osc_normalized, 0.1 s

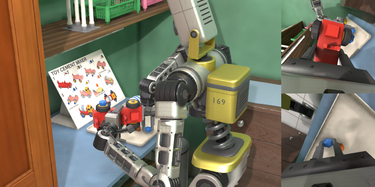R 339 -130 26, 0 0 -100, 73 69 0, 29. L 343 86 177, 26 -97 0, 0 0 -100, 70. Base. Camera -505 1361 913, 47 -79 -38, -86 -50 -1

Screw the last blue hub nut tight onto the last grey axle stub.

[-0.002, 0.012, 0.104, 0.001, -0.001, 0.022, 1.00, 0.000, 0.000, 0.000, 0.000, 0.000, 0.000, -0.08, 0.000, 0.000, 0.000]
